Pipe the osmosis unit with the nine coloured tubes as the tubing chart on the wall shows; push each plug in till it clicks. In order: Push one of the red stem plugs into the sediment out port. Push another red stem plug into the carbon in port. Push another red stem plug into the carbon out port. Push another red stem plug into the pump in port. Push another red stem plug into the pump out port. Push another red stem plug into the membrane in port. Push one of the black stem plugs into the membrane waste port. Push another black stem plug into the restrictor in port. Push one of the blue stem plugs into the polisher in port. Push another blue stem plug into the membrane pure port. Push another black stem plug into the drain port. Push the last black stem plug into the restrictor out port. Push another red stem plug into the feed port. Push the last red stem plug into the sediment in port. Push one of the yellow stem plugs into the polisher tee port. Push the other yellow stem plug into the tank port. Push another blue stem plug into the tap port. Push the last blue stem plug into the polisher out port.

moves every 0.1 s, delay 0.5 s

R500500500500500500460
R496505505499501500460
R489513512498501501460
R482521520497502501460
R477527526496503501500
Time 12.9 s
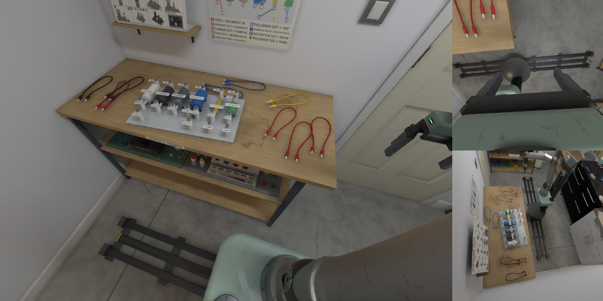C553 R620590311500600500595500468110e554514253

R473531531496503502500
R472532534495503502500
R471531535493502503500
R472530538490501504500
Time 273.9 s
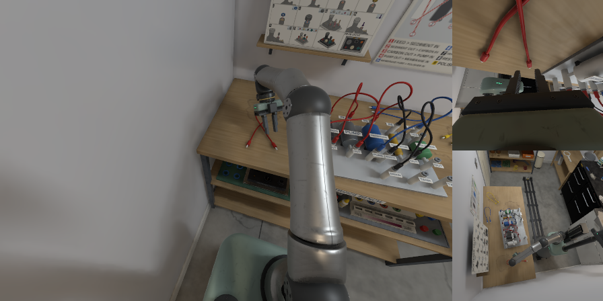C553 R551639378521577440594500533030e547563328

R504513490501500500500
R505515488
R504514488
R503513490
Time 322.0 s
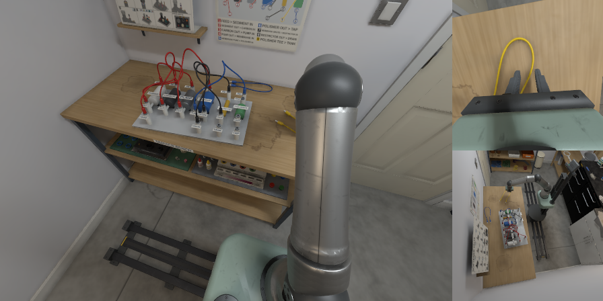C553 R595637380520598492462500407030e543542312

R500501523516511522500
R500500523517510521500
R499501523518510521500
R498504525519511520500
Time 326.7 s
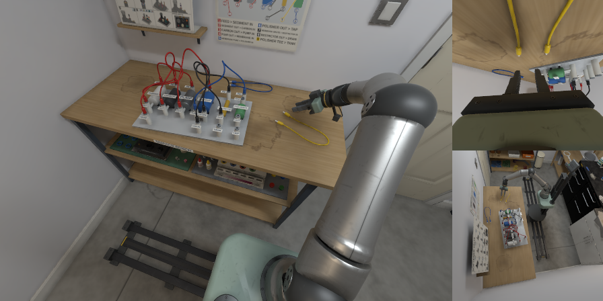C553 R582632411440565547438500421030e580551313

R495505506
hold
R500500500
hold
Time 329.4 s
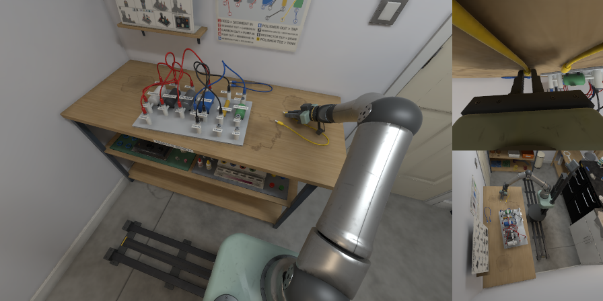C553 R578648419442554560428499431014e586562317

R504463490498495497500
R501461489495491496500
R495467486493485493500
R490477484492479490500
R489483484492477487500
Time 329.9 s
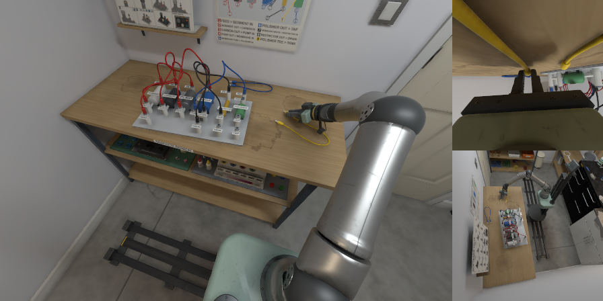C553 R579645419442555560428499431014e586560316

R489487484492477486500
R487489484493477486500
R487490485495476486500
R488488485496476485500
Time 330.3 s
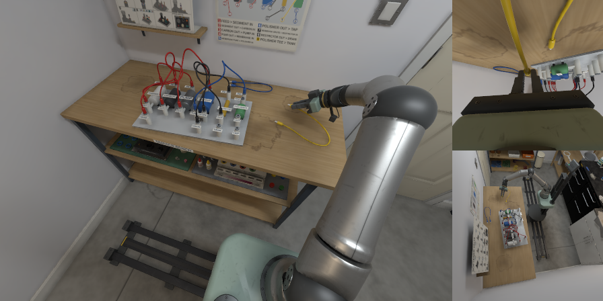C553 R579630413438564545441500419014e581552313

R489487485497477485500
R489485486499477485500
R491482487500476485500
R492479488501476486500
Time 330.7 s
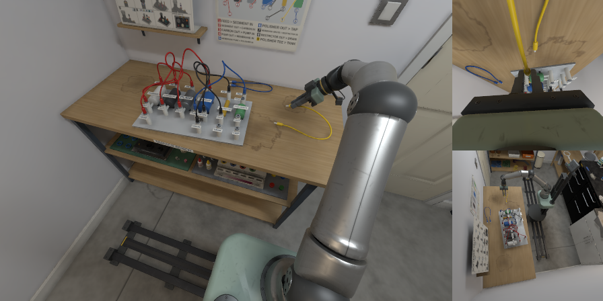C553 R574624406442580517472500404014e575552316

R492478489503476486500
R493474489504476487500
R494470491505476487500
R497466493506476488500
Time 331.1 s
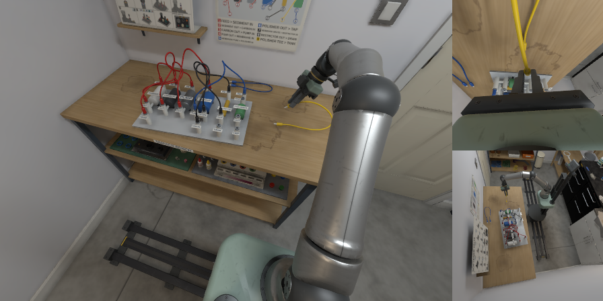C553 R569618400460592497507500400014e566550317

R497462493507476489500
R497460495508476491500
R495458496508476492500
R492456497508476492500
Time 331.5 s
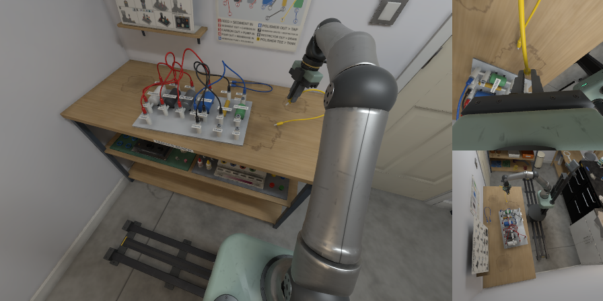C553 R566607395482598491543499410014e558543313

R489455498509475493500
R486456500509476495500
R486458500508478497500
R486463501507481498500
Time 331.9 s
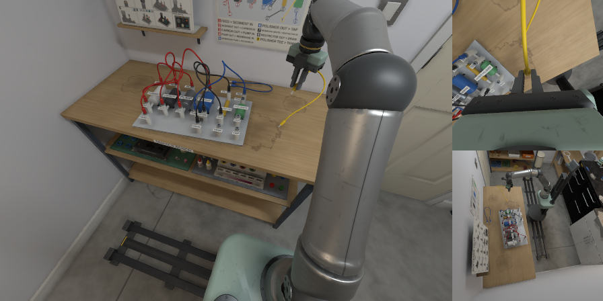C553 R564590392500600499573500431014e552535304

R486468501506483498500
R486472501505486499500
R488476501504488500500
R491481502503490500500
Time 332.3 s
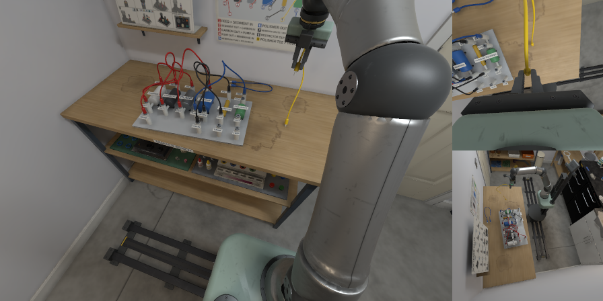C553 R559570392506599514593499462014e549528295

R493486501502493500500
R496493501501496500500
R499498500
hold
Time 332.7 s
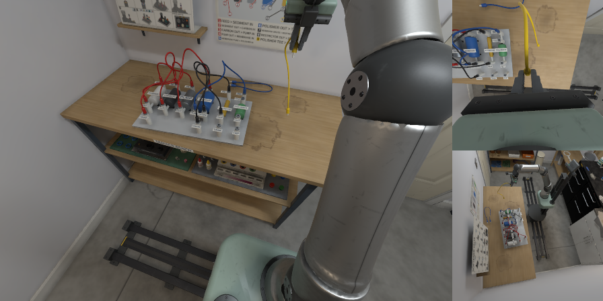C553 R553557392504597523599499486014e548526292

hold
hold
hold
hold
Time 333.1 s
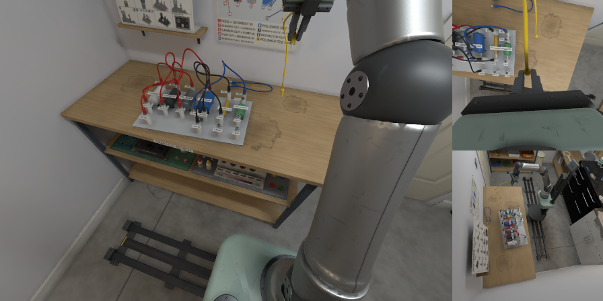C553 R551552392502597526600499495014e548526292

hold
hold
hold
hold
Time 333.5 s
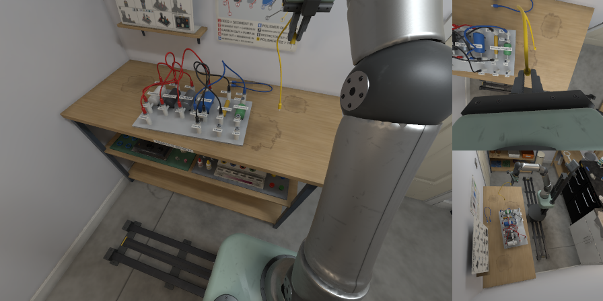C553 R551552392502597526600500495014e548526292

hold
hold
hold
hold
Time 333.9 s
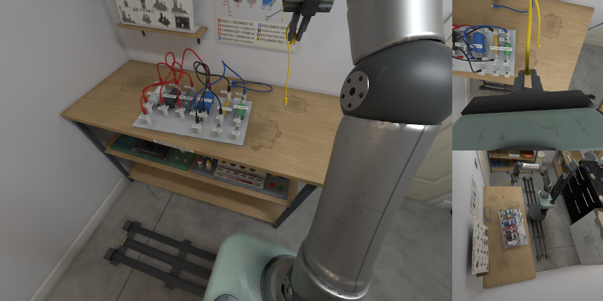C553 R551552392502597526600500495014e548526292

hold
hold
R496500499
R492500498501500500500
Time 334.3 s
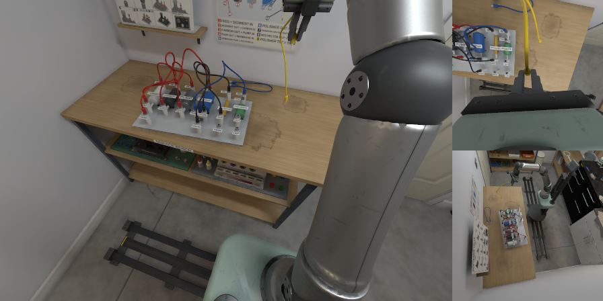C553 R551552392502597526600500495014e548526292

R491500498
R491500497
R491500497
R491501497
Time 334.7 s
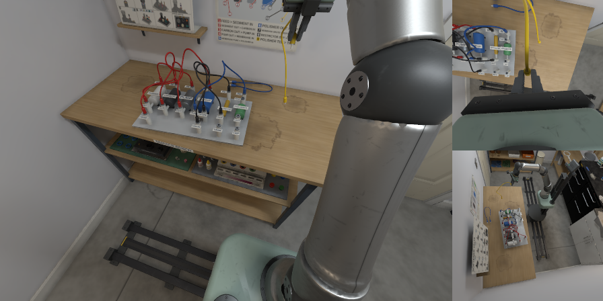C553 R551552392502597526600500495014e548526292

R491513498
R491526498
R491537497
R491545498
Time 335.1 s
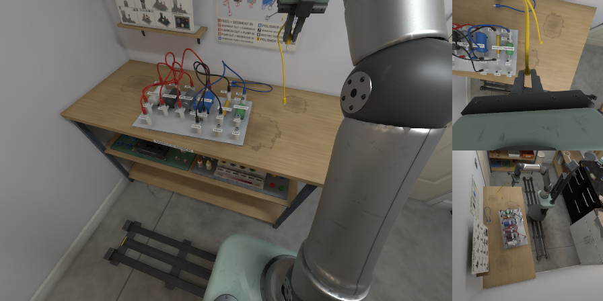C553 R547552391502596527600500495014e547525290

R492549498
R493551498500501501500
R495551500501501501500
R497550503502500500500
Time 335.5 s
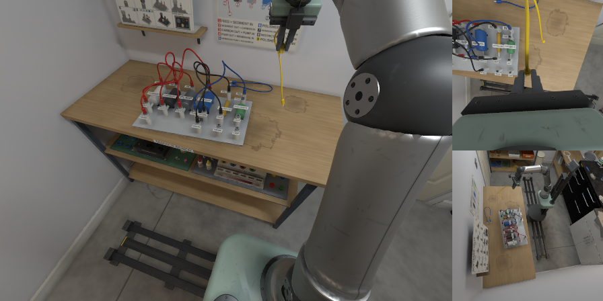C553 R543560390502596527600500495014e546523287

R496548509504500499500
R493546517507500499500
R489541526510500499500
R486533534512500500500
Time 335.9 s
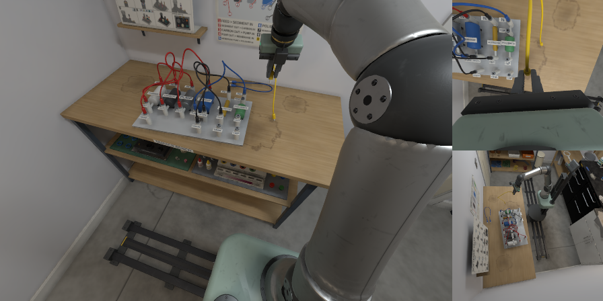C553 R539582389501596527600500494014e545522283

R483523540512500500500
R481514544512500499500
R481508545511500499500
R482506543510500499500
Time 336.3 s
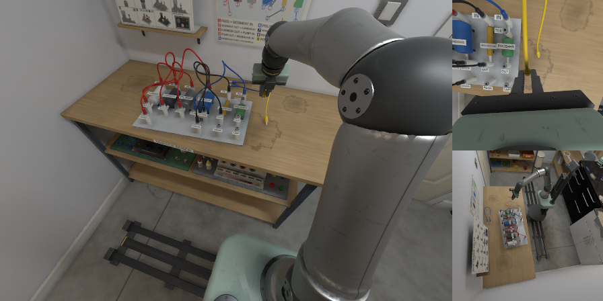C553 R537603395502594534600500494014e544523287

R485508537508500500500
R488510529505500500500
R492511521503500500500
R494511514
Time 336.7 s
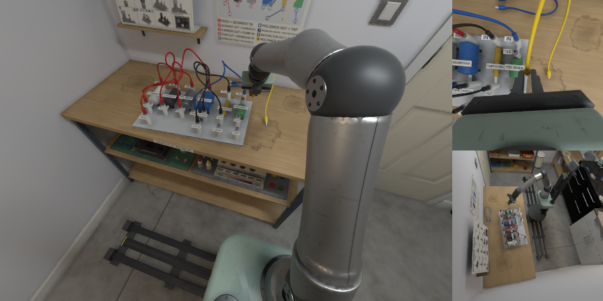C553 R529612412503587549600500494014e540530297

R497506507
hold
R500499500501500500500
hold
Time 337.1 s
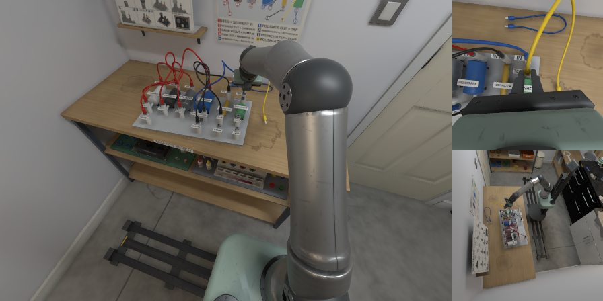C553 R523617427503582557600500494014e535538308

hold
hold
hold
hold
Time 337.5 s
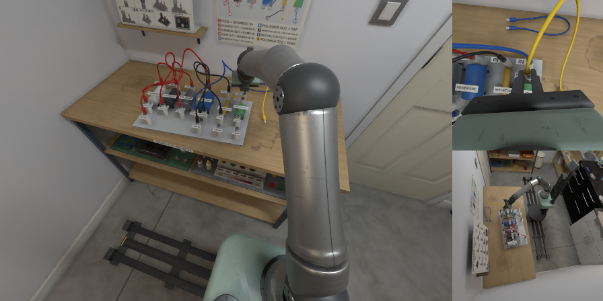C553 R522619430503581558600500494014e534542311

R500502500500500499500
R500504499
R500505499
R500504499501500500500
R500504499501500499500
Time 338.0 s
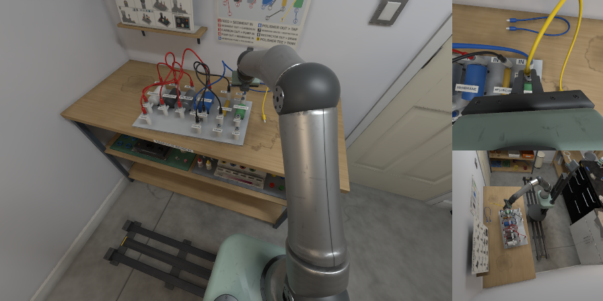C553 R522619430503581558600500494014e534541311

R500504499501500499500
R500505499
R500505499
R500505499
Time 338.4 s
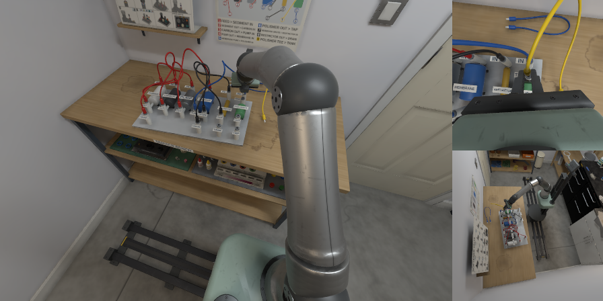C553 R522620429504581558600500494014e533542311

R500505500
R500505500
R500505500
R500505500
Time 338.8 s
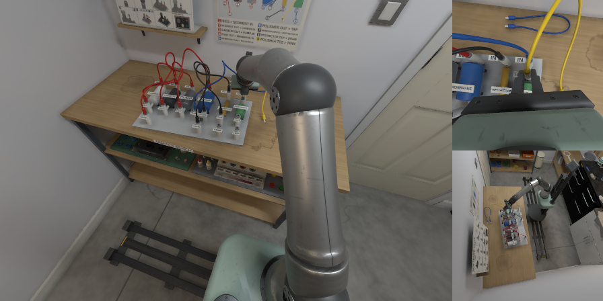C553 R522622429504581559600499494014e533542311

R500505500
R500505500
R500506500
R500507500500500499500
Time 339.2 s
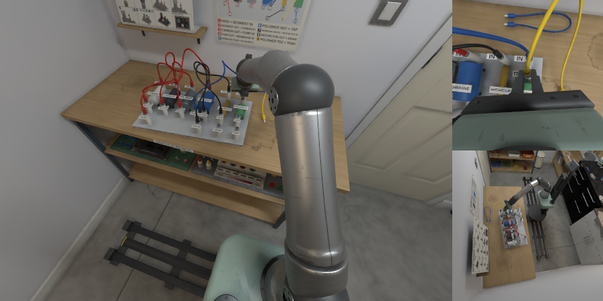C553 R522625429504580559600499494014e532542311

R500509500
R500509500
R500509500
R500511500
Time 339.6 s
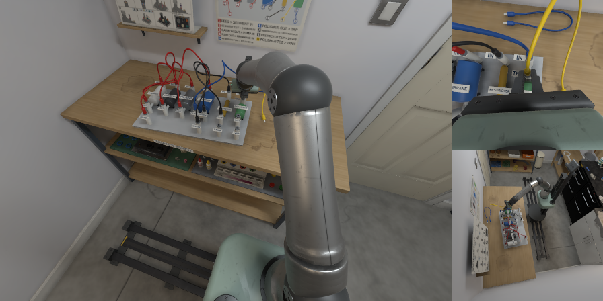C553 R522626429504580559600499494014e532543312

R500512500
R500513500
hold
R500507500
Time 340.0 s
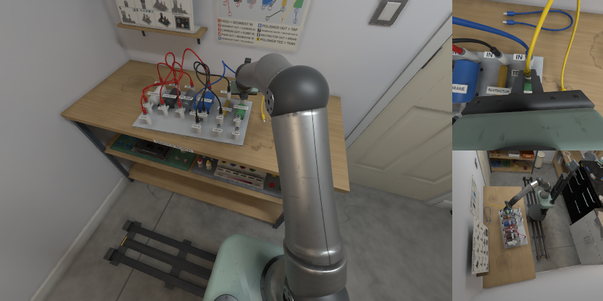C553 R522628429505580560600498494014e531543312

R500505500
R500503500
R500501500
R500500500
